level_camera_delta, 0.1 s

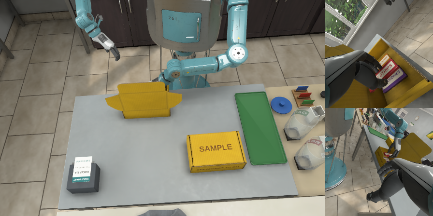R -324 1027 1003, 6 100 6, 74 0 -68, 69, tips 15 5 125, 21 89 125, 4 89 125. L -98 1086 758, -1 99 -10, 100 1 4, 31, tips 15 -23 124, 21 -69 125, 4 -69 125. Base. Camera 1950, -4 84 53, 100 5 0

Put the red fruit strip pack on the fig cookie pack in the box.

R500500500500500500501t500500500i500500500m500500500 L496536497500499501486t500488497i500507498m500505498 B500500500
